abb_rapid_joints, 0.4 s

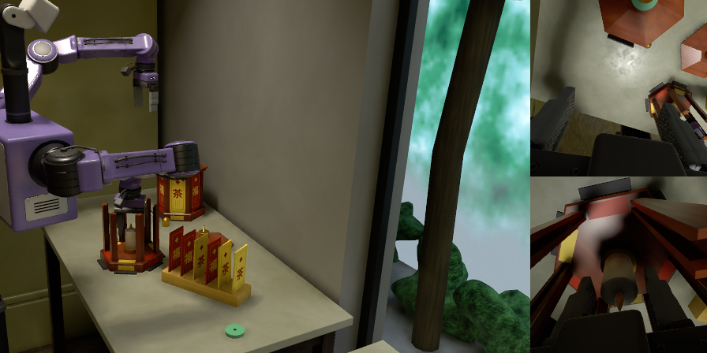R joints 94 20 67 112 -71 -82 66, 367 -8 98, 0 0 -100, 77 -64 0, 56. L joints 140 26 40 65 -5 -112 57, 580 260 437, 0 0 -100, 0 -100 0, 94. Torso joints 806. Base. Camera -452 -1529 885, 64 70 -32, 75 -66 5
T_ROB_R: MoveAbsJ [94.0,19.8,67.3,112.4,-71.3,-81.9,66.0], vmax, fine, tool0;
T_ROB_R: g_MoveTo 56.0;
T_ROB_L: MoveAbsJ [139.9,25.9,39.9,65.3,-5.1,-112.4,56.8], vmax, fine, tool0;
T_ROB_L: g_MoveTo 94.0;
Set_torso [805.7];
Set_base [0.0,0.0,0.0];

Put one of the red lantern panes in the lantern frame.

T_ROB_R: MoveAbsJ [102.4,22.5,72.8,116.1,-59.1,-88.3,68.9], vmax, fine, tool0;
T_ROB_L: MoveAbsJ [140.0,25.8,39.9,65.1,-4.8,-112.7,56.9], vmax, fine, tool0;
Set_torso [803.7];
